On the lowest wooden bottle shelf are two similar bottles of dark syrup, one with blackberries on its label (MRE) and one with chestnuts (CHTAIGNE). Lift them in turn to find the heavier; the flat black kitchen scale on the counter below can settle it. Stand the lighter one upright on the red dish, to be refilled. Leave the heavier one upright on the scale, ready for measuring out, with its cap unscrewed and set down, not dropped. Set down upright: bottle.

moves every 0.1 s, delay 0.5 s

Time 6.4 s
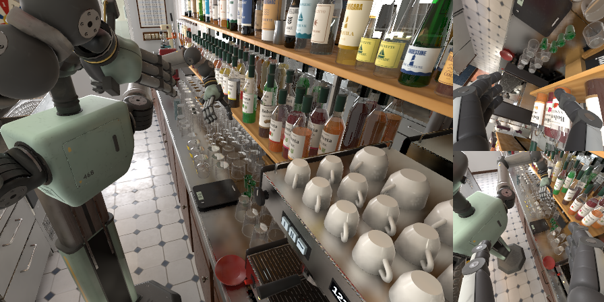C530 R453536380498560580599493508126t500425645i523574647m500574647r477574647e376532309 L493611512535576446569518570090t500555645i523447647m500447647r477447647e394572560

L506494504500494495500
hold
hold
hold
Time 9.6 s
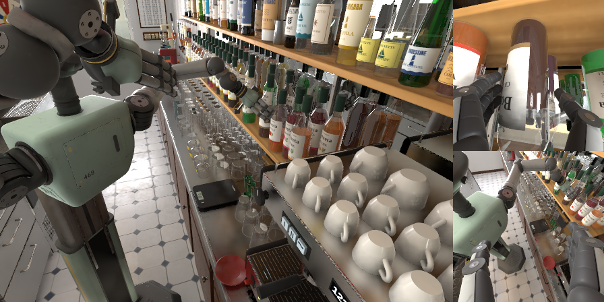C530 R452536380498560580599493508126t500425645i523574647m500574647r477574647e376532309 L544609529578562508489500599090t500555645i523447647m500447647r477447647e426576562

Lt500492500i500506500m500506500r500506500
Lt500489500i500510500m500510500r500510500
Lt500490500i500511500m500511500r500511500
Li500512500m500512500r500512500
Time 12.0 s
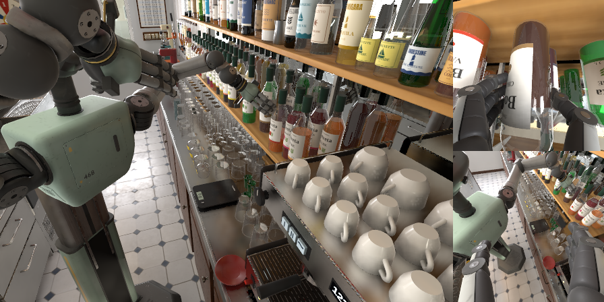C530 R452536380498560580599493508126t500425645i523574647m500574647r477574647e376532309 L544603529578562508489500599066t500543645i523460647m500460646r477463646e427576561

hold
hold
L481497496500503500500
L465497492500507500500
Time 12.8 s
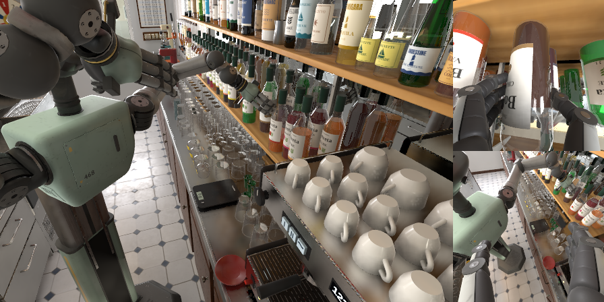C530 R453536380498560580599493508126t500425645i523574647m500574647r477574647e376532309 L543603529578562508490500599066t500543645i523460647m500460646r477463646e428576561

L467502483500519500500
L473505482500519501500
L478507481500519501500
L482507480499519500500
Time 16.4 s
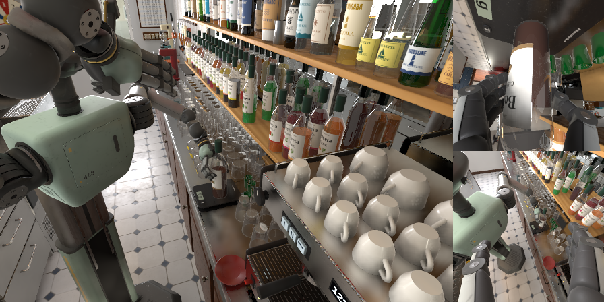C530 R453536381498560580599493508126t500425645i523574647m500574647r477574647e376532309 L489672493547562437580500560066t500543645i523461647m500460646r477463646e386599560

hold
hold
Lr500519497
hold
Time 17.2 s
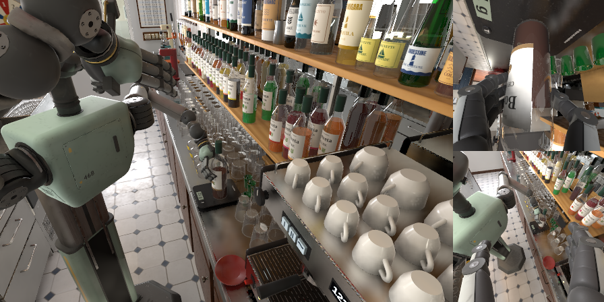C530 R453536381498560580599493508126t500425645i523574647m500574647r477574647e376532309 L489673492547562437580500560066t500543645i523461646m500460646r477464646e387599560

hold
Lt500500499i500499500m500499500r500499500
Lt500501500i500499500m500499500
Lt500504500i500496500m500496500r500496499
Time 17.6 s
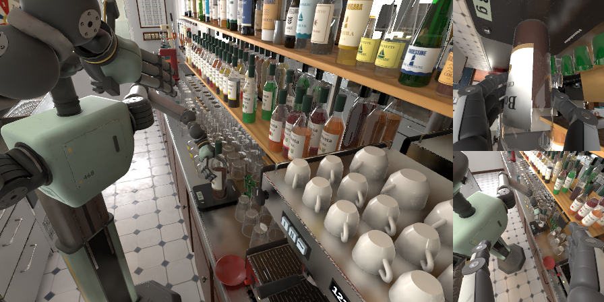C530 R452536380498560580599493508126t500425645i523574647m500574647r477574647e376532309 L489673492547562437580500560066t500543645i523460647m500460646r477463647e387599560

Lt500507500i500491500m500492500r500489499
Lt500510500i500489500m500489500r500484499
Lt500507500m500492500r500488500
Lt500504500m500496500r500495500
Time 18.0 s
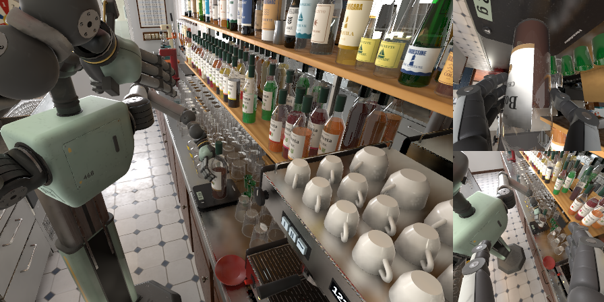C530 R452536380498560580599493508126t500425645i523574647m500574647r477574647e376532309 L488673492547562437580500560070t500545645i523459647m500457647r477460647e387599560

hold
Lr500501500
hold
L495497506e498492500
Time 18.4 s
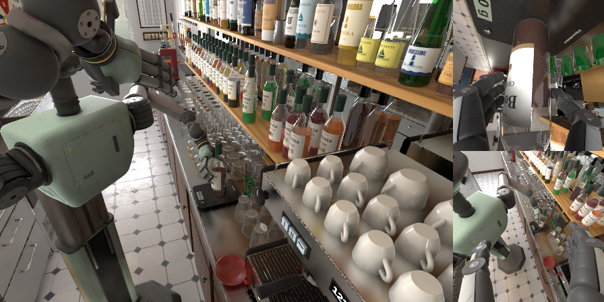C530 R452536380498560580599493508126t500425645i523574647m500574647r477574647e376532309 L488672493547562437580500560086t500552645i523450647m500449647r477449646e387599560

L486493518e489473499
L479491527e484461496
L477490529e485458494
L480490525e491463493
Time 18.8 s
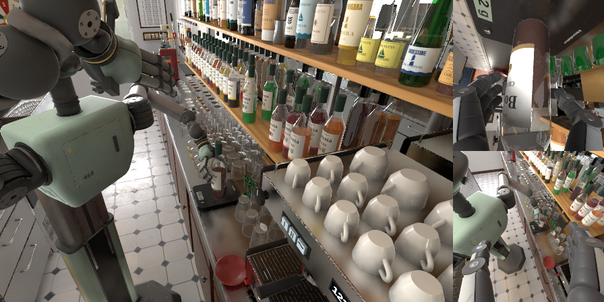C530 R452536380498560580599493508126t500425645i523574647m500574647r477574647e376532309 L488672493547562437580500560090t500554645i523447647m500447647r477446646e387599560

L486493517e494473495
L493496510e498486497
L497498503e499495499
hold
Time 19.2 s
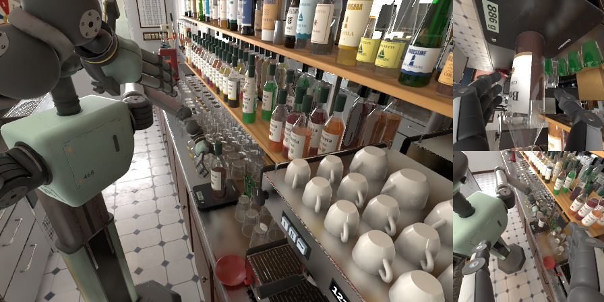C530 R453536380498560580599493508126t500425645i523574647m500574647r477574647e376532309 L484670499547562437580500560090t500554645i523447647m500447647r477446646e383589559

hold
hold
L498499500
hold
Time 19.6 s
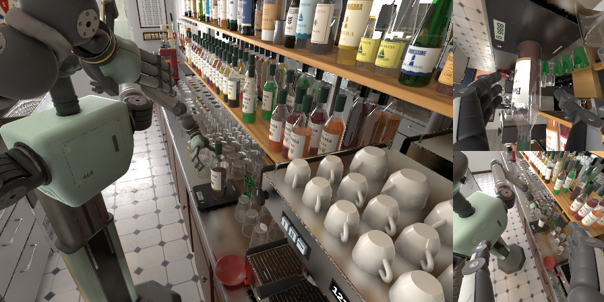C530 R452536380498560580599493508126t500425645i523574647m500574647r477574647e376532309 L477668507547562437580500560090t500554645i523447647m500447647r477446646e380577557

L499500500
hold
hold
hold
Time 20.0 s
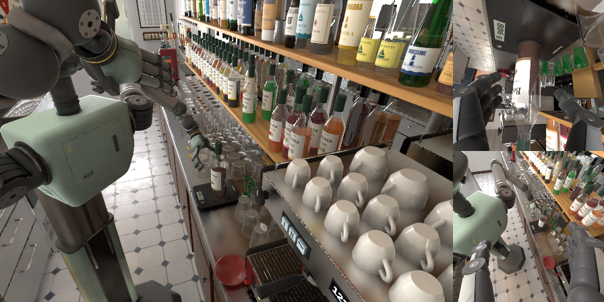C530 R452536380498560580599493508126t500425645i523574647m500574647r477574647e376532309 L477668508547562437580500560090t500554645i523447647m500447647r477446646e380577557

R505503510503504507500t500501500i500499500m500499500r500499500 L510489517505504503500
R513507521506509516500t500505500i500495500m500495500r500495500 L522479532509508506500
R524513534509515526500t500508500i500492500m500492500r500492500 L530472532508505505500
R532518542511519533500t500510500i500490500m500490500r500490500 L532470524505498503500
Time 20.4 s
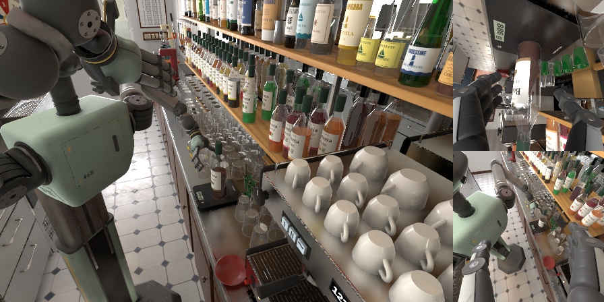C530 R452536380498560580599493508126t500425645i523574647m500574647r477574647e376532309 L477668508547562437580500560090t500554645i523447647m500447647r477446646e380577557

R532523544511520535500t500510500i500490500m500490500r500490500 L531465516503491501500e505496499
R530526543510521536500t500508500i500490500m500490500r500490500 L529460510501485500500e496501499
R526529541508521536500t500507499i500491499m500491499r500491499 L528458506499482498500
R525531539507521535500t500506499i500496499m500496499r500496499 L528459505498482498500
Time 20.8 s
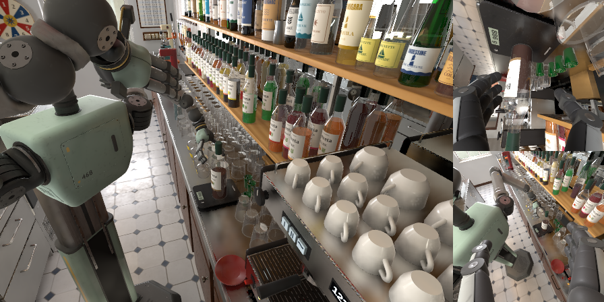C530 R456538387496555583600510498125t500428645i523570647m500570647r477570647e380532310 L483662516539569439584500554090t500554645i523447647m500447647r477446646e386572558

R525535538507521536500i500501500m500501500r500501500 L529461505498483498500
R525539537506521536500t500505501i500495500m500495500r500495500 L530462505499483498500
R523543536505521536500t500497500i500498500m500498500r500498500 L528464504499482497500
R519545535504521535500t500500499e525510512 L522467502498482495500
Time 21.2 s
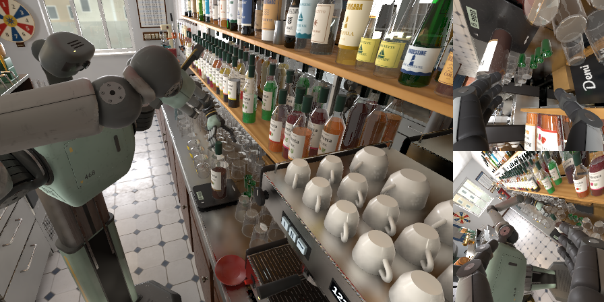C530 R470547404496542591580555478104t500438646i523559647m500559647r477559647e393536311 L496649523544572447577500564090t500554645i523447647m500447647r477446646e390569558

R513546533503521533500t500503500i500499500m500499500r500499500 L516469500498483494500
R508548532502521533500t500503500i500501500m500501500r500501500 L513470499498483494500
R505550531502522533500 L513472498498483494500
R503551529502522533500 L514473498498483494500
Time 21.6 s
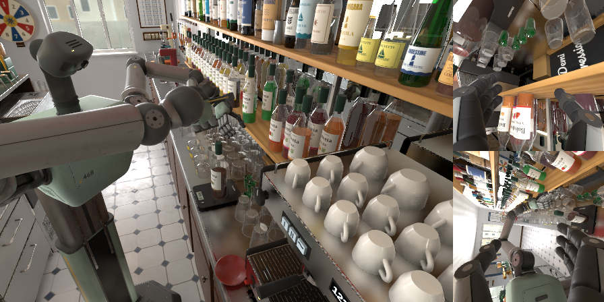C530 R482565424505534594523591466093t500443645i523553647m500553647r477553647e405542315 L511630526560570461554500584090t500554645i523447647m500447647r477446646e390568558

R499552527501522532500e522511517 L514478501499483495500
R495553526501523530500e521510520 L513483505499483496500
R490553525502524530500e521512520 L510490509499482497500
R485551525502525530500 L507496513500482498500
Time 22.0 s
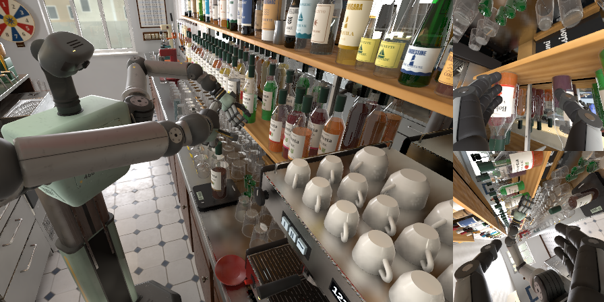C530 R488586439516536592465589471091t500444645i523553646m500553646r477553646e416547320 L519617527574563477531499595090t500554645i523447647m500447647r477446646e391568558

R479550525503527529500 L505499515501483499500
R476549525505527527500 L505501514501485499500
R474546527507523522500e524526528 L504501511500488500500
R473543530509517518500e523531529 L502500507500492500500
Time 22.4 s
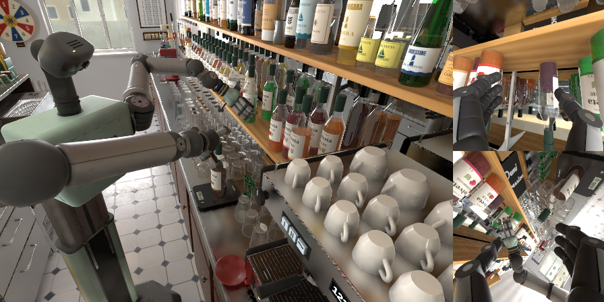C530 R488607449525544586425565489091t500445645i523553647m500553647r477553647e426553327 L526609529581558493508500600090t500554645i523447647m500447647r477446646e396566559

R475543532509513515500 L500499503
R479543532508510513500
R494546526505509509500e516544531
R510547516501509504500e511536529 Le503502501
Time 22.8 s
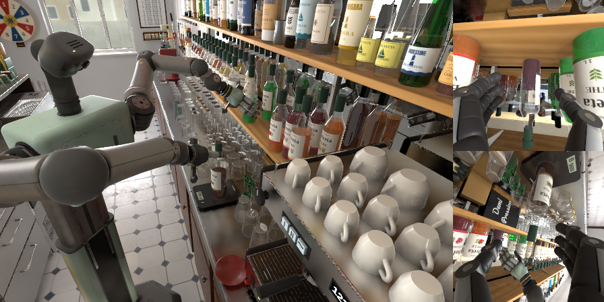C530 R479632462537554576407523529091t500445645i523553647m500553647r477553647e435561337 L529609536581557516481500598090t500554645i523447647m500447647r477446646e403562558

R518539505498507500500
R518525498496504497500
R511510496
L498498498500499500500
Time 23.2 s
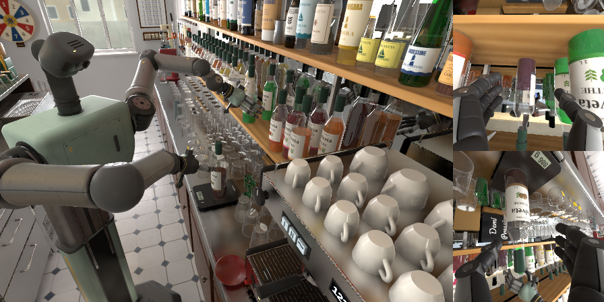C530 R470652476539554575412497547091t500445645i523553647m500553647r477553647e445578350 L530609538580557520476500597090t500554645i523447647m500447647r477446646e406561558

hold
R498499500 L498499499
R500500501 L501499501
R504502507e502510505 L518499504500499500500
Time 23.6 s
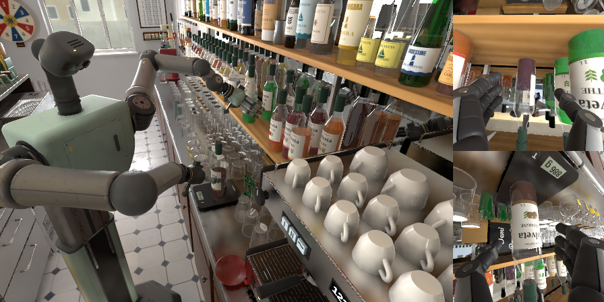C530 R478667478546556569417500555091t500445645i523553647m500553647r477553647e448589359 L530609538580557520476500597090t500554645i523447647m500447647r477446646e407561559

R509504513e501520508 L536499506500498500500
R512505515e500527509 L544500506500497500500
R512505515e500525508 L543500506500497500500
R510505515e500519513 L536499506
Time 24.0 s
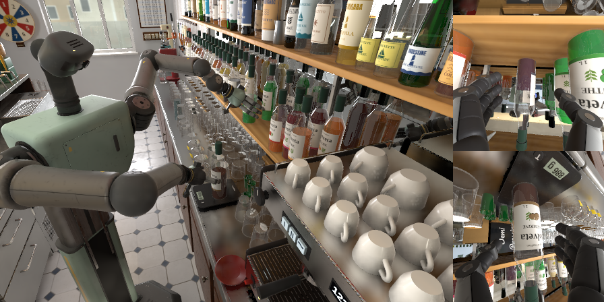C530 R478667478546556569417500555091t500445645i523553647m500553647r477553647e448590359 L530609538579557521475500597090t500554645i523447647m500447647r477446646e407561558

R509504515e499519513 L528498506501498499500
R508504515e498521513 L523497507
R508504513e497522512 L520499506
R507503509e497519509 L519500505
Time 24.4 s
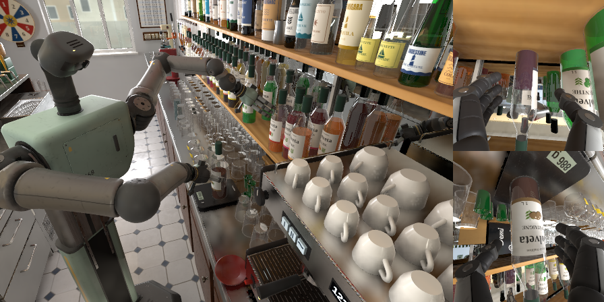C530 R482669484546556569417500555091t500445645i523553647m500553647r477553647e448597361 L546609541578558523472500596090t500554645i523447647m500447647r477446646e421563559

R505501506e498512508 L518500505
R502500503e499506505 L514500504
L508498502
R497499499
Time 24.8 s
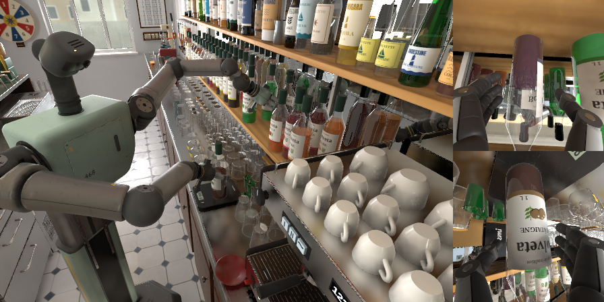C530 R487672491546556569416500555091t500445645i523553647m500553647r477553647e447606366 L559609544578557525470500595090t500554645i523447647m500447647r477446646e434569558

R497499499 L498497500
hold
hold
hold
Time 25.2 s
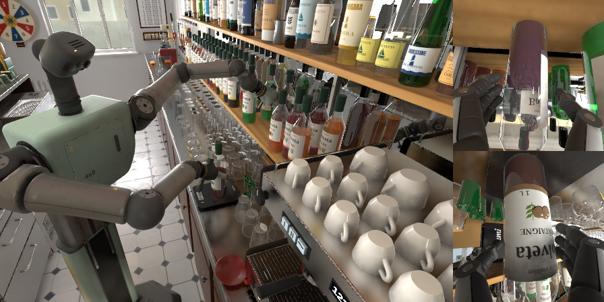C530 R490673493546556569417500555091t500445645i523553647m500553647r477553647e446611369 L567610547578557525470500595090t500554645i523447647m500447647r477446646e441574557

hold
hold
R497498499 L498498498
L497497498
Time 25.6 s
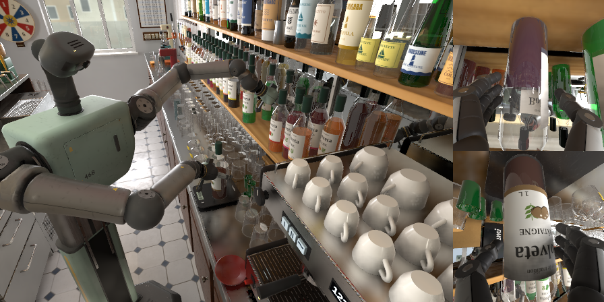C530 R489672493546556569417500555091t500445645i523553647m500553647r477553647e446611369 L567610547578557525470500595090t500554645i523447647m500447647r477446646e442574557

hold
R498499499 L498498499
hold
hold
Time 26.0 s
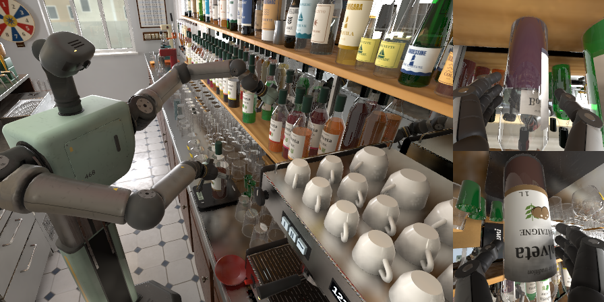C530 R489673493546556569417500555091t500445645i523553647m500553647r477553647e446611369 L567610547578557525470500595090t500554645i523447647m500447647r477446646e442574557

Rt500503500i500496500m500496500r500496500 Lt500497500i500504500m500503500r500504500
Rt500507500i500493500m500493500r500493500 Lt500493500i500507500m500507500r500508500
Rt500510500i500490500m500490500r500490500 Lt500490500i500510500m500510500r500510500
Rt500510500i500489500m500489500r500489500 Lt500490500i500511500m500511500r500511500
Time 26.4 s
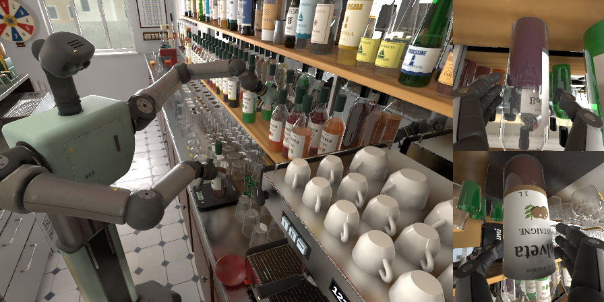C530 R489672493546556569417500555091t500445645i523553647m500553647r477553647e446611369 L567609546578557525470500595090t500554645i523447647m500447647r477446646e442574557

Rt500508500i500488500m500488500r500488500 Lt500492500i500512500m500512500r500512500
Rt500506500i500489500m500489500r500489500 Lt500494500i500500501m500502500r500500501
Rt500506500i500501500m500495500r500495500 Lt500495500i500498500m500498500r500498500
Rt500496500i500499500m500499500r500500501 Lt500501500i500504500m500503500r500504500
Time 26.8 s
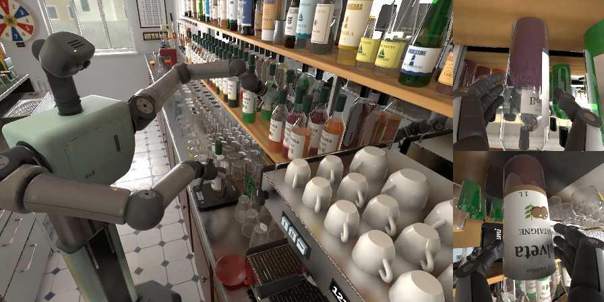C530 R489672493546556569417500555083t500448645i523549646m500549646r477549646e446611368 L567610546578557525470500595083t500551645i523451647m500451647r477451646e442574557

Rt500510499i500493499m500494499r500495499 Lt500487498i500513498m500512498r500513498
Rt500524496i500484498m500486498r500488498 Lt500474494i500520497m500520497r500520497
Rt500535492i500480497m500481497r500483496 Lt500469492i500520497m500519497r500519497
Rt500533492 Lt500466490i500522496m500522496r500522496
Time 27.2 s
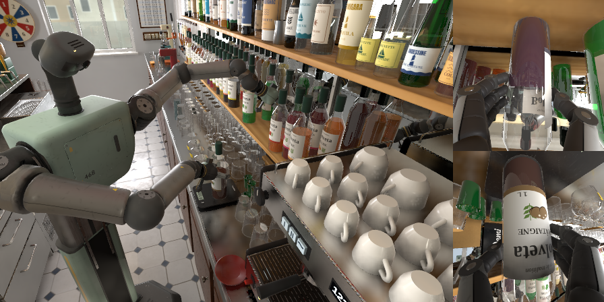C530 R489672493546556569417500555066t500455645i523540647m500538647r477536647e446611369 L567609546578557525470500595067t500543645i523458647m500458647r477458647e442574557

Rt500535491i500476496m500477496r500482496 L497494500
L497485500
L498479500
L497478499
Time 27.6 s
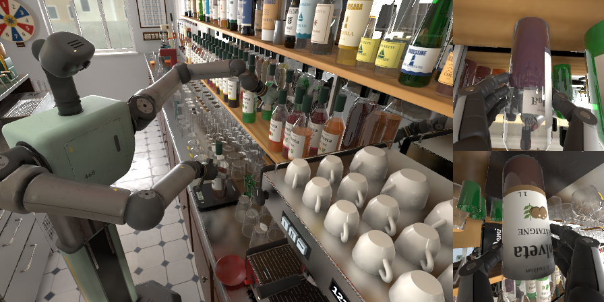C530 R489672493546556569417500555063t500457645i523540646m500538646r477533646e446611369 L568610546578557525470500595063t500541645i523461646m500461646r477461646e442574557

L495484498
L495489498
hold
hold
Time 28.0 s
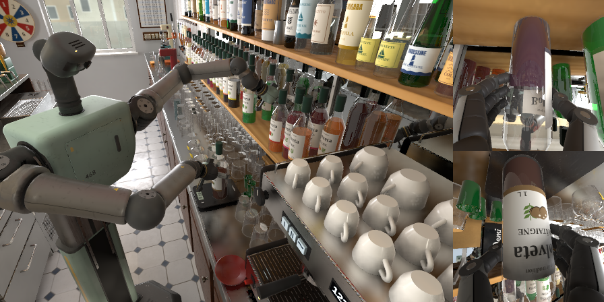C530 R489672493545556569417500555062t500457645i523540646m500537647r477532646e446611368 L568609547578558525470500595062t500541645i523461646m500461646r477462646e442575557

hold
hold
hold
hold
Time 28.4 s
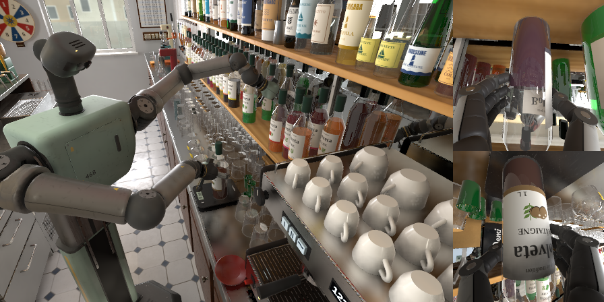C530 R489672493546556569417500555062t500457645i523539646m500537647r477532646e446611368 L567603547578557525470500595062t500541644i523461646m500462646r477462646e443575557

hold
hold
L496495498
hold
